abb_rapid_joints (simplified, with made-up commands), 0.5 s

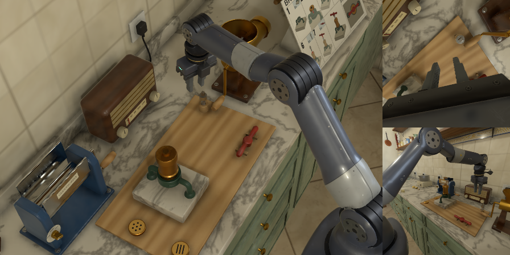R joints 16 52 43 1 79 4, 665 -169 181, 11 -1 -99, -35 -94 -3, 31. Torso joints 541. Base. Camera 15 715 1296, 39 -51 -77, -83 -56 -5
MoveAbsJ [16.0,52.4,42.6,1.0,78.7,4.1], v10, fine, tool0;
g_MoveTo 30.7;
Set_torso [541.2];
Set_base [0.0,0.0,0.0];

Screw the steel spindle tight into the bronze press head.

MoveAbsJ [20.0,66.4,25.5,0.8,88.3,-19.9], v200, fine, tool0;
Set_base [0.1,0.0,0.0];
